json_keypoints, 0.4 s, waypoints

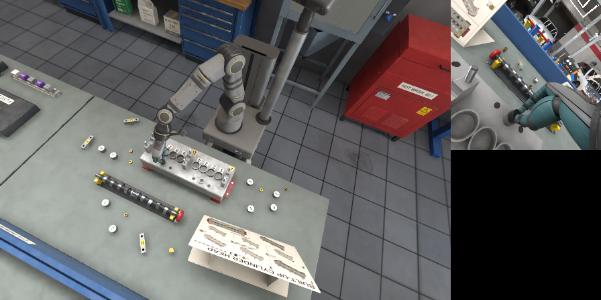R 428 -165 134, 0 0 -100, 100 1 0, 0, tips 13 29 105, 13 47 106, 6 36 62. Base. Camera 720 178 990, -47 -12 -87, -41 90 10
{"arm": {"points": [427.5, -164.8, 253.6, 417.5, -165.3, 133.6, 437.8, -165.1, 133.7], "thumb": [12.7, 29.0, 104.6], "index": [13.3, 47.4, 106.0], "middle": [5.6, 36.4, 62.1]}, "base": [0.0, 0.0, 0.000]}

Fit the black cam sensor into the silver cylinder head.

{"arm": {"points": [426.4, -165.1, 237.8, 416.6, -165.8, 117.8, 436.6, -165.6, 117.9], "thumb": [12.7, 31.0, 104.6], "index": [13.3, 47.4, 105.0], "middle": [5.5, 37.2, 61.4]}, "base": [-0.1, 0.0, 0.000]}
